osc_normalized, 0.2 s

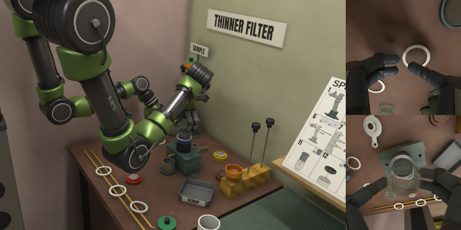R 522 -30 170, 0 0 -100, -18 -98 0, 49, tips 0 -33 131, 12 33 132, -12 32 132. L 528 200 29, 0 0 -100, 71 -70 0, 14, tips 0 16 130, 12 -15 131, -12 -15 130. Base. Camera -112 -847 695, 52 74 -42, 83 -56 5

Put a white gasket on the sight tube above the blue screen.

[0.007, 0.002, 0.001, 0.000, 0.000, 0.000, 0.46, 0.000, 0.000, 0.000, 0.000, 0.000, 0.000, 0.000, 0.000, 0.000, 0.000, 0.000, 0.000, 0.000, 0.000, 0.000, 0.78, 0.000, 0.000, 0.000, 0.000, 0.000, 0.000, 0.000, 0.000, 0.000, 0.000, 0.000, 0.000]
